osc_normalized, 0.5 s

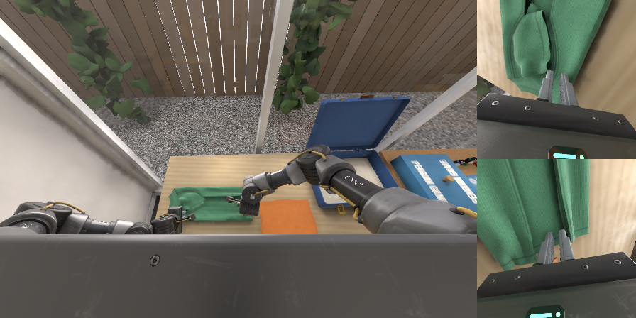R 374 -42 26, 39 0 -92, 92 3 39, 12. L 299 270 35, 43 0 -90, -90 -3 -43, 14. Base. Head 0 58. Camera 119 0 839, 53 0 -85, 0 -100 0

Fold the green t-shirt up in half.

[-0.058, 0.020, 0.190, -0.013, 0.349, 0.028, 0.79, -0.077, 0.025, 0.188, -0.019, 0.258, 0.044, 0.75, 0.000, 0.000, 0.000, 0.000, 0.000]
